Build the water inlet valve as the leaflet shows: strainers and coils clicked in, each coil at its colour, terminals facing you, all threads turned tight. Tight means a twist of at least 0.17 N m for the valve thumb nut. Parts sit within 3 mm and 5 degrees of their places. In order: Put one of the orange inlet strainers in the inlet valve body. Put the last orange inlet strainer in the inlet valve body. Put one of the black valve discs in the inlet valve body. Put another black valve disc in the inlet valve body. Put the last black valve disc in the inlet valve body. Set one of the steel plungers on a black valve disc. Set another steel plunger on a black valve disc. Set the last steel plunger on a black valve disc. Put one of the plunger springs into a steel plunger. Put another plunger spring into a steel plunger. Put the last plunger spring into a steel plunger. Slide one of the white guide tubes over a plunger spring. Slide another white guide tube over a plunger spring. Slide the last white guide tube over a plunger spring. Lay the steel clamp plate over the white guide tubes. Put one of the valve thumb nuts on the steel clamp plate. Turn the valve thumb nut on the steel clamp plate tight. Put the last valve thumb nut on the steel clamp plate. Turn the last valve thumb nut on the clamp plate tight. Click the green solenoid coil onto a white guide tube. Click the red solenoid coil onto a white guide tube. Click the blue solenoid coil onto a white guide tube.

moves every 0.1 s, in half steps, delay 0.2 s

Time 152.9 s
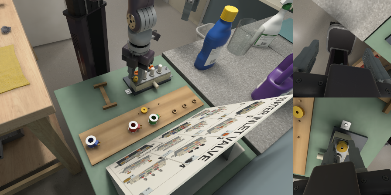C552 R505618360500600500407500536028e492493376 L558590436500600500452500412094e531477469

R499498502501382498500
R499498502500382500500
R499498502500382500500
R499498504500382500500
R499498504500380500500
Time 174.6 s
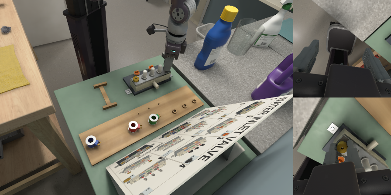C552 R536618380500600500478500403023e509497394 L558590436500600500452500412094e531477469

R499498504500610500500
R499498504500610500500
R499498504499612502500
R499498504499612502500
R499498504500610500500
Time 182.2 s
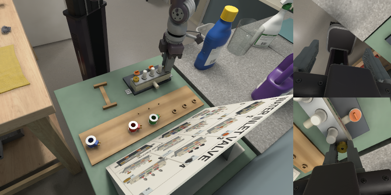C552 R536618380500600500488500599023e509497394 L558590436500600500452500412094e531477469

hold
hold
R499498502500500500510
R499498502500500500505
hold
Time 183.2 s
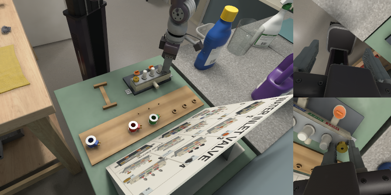C552 R536618380500600500526500597028e510498394 L558590436500600500452500412094e531477469

R499496502500382500500
R499496502501380498500
R499494502501380498500
R497496501500382500500
R497498501500382500500
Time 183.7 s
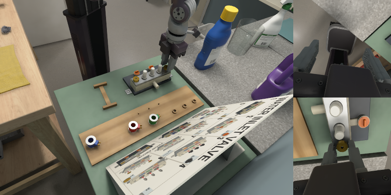C552 R536618380500600500432500573028e509497395 L558590436500600500452500412094e531477469

R499500502500382500500
R499498502500382500500
R499498504500382500500
R497498501500382500500
R497498501500380500500
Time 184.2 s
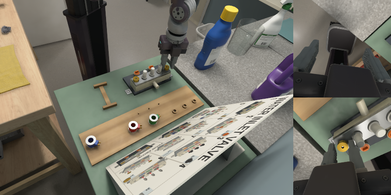C552 R536617380500600500404500471028e509497395 L558590436500600500452500412094e531477469

R499498502500380500500
R499498502500382500500
R499498502500382500500
R499500502500382500500e508500496 Le500502500
R497502501500382500500
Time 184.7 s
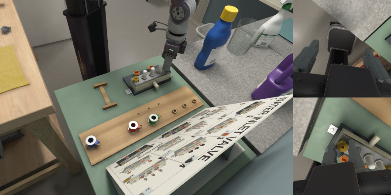C552 R536617380500600500484500401028e509497395 L558590436500600500452500412094e531477469

R497502501500382500500
R499500502498382499500
R499500502498380499500
R499500502500388500500
R497498501500426500500
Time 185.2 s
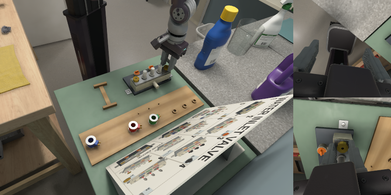C552 R536618380500600500581500442028e510497394 L558590436500600500452500412094e531477469

R498498499500466500472
R497498501500488500500
hold
hold
R499498502500508500500
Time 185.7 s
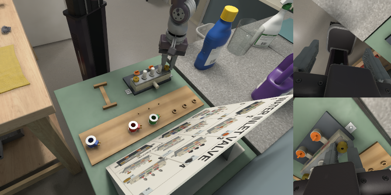C552 R536618380500600500600500497023e510497394 L558590436500600500452500412094e531477469

R499498502500546500500
R499498502500588500500
R497498501500606500500
R497498501500610500500
R497498501500610500500
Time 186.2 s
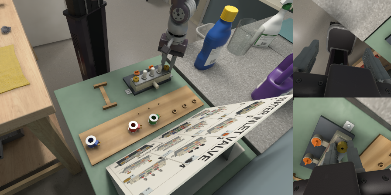C552 R536618380500600500593500464023e510497394 L558590436500600500452500412094e531477469

R497498501500610500500
R497498501500610500500
R497498501500610500500
R497498503499610502500
R497498503499610502500
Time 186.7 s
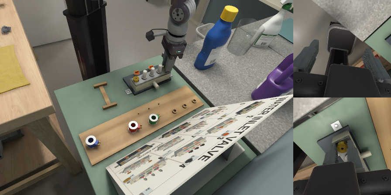C552 R536618380500600500517500401023e510497394 L558590436500600500452500412094e531477469

R497498503500610500500
R497498503500610500500
R497498503500610500500
R499498504500610500500
R499498504500610500500
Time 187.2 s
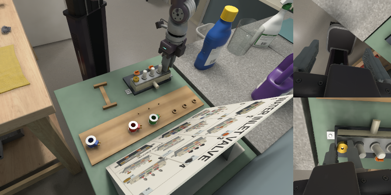C552 R536618380500600500424500435023e510497394 L558590436500600500452500412094e531477469

R499498504500610500500
R499498504499608502500
R499498504500608500500
R499498504500610500500
R499498504500610500500
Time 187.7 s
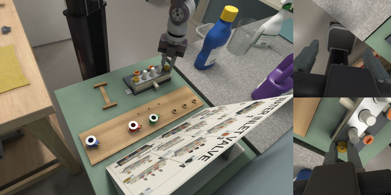C552 R536618380500600500405500532023e510497394 L558590436500600500452500412094e531477469

R499498504500610500500
R499498502500610500500
R499498502500610500500
R499498502500602500500
R499498502500564500500
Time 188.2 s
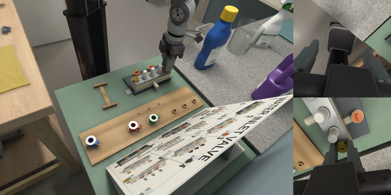C552 R536618380500600500479500598023e510497394 L558590436500600500452500412094e531477469

hold
R499498502500504500500
hold
hold
R499498502500498500510
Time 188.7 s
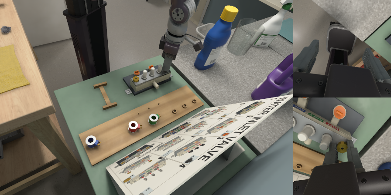C552 R536618380500600500528500596023e510498394 L558590436500600500452500412094e531477469

R499498502500498500505
R499498502500492500500
R499498502500452500500
R499498502500406500500
R499496504500386500500
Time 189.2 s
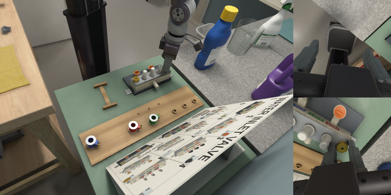C552 R536618380500600500526500597028e510498394 L558590436500600500452500412094e531477469

R499494502501382498500
R499494502501380498500
R497494501500380500500
R497496501500382500500
R499498502500382500500
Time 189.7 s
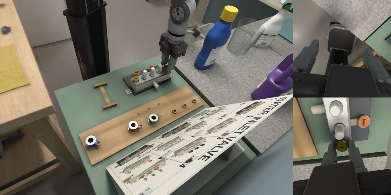C552 R536618380500600500432500573028e510497394 L558590436500600500452500412094e531477469

R499498502500382500500
R499498502500382500500
R499498502500382500500
R499498502500380500500
R497498501500380500500
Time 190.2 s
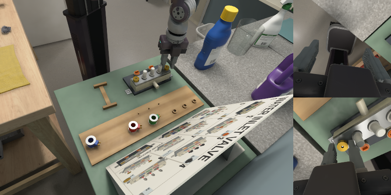C552 R536617380500600500404500471028e509497395 L558590436500600500452500412094e531477469

R497498501500382500500
R499498502500382500500
R499498502500382500500
R497500501500382500500
R497502501500382500500
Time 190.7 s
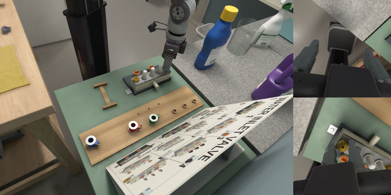C552 R536617380500600500484500401028e509497394 L558590436500600500452500412094e531477469

R499502502500382500500
R499502502500380500500
R499500502500380500500
R499500502498390499500
R497498501499426497500
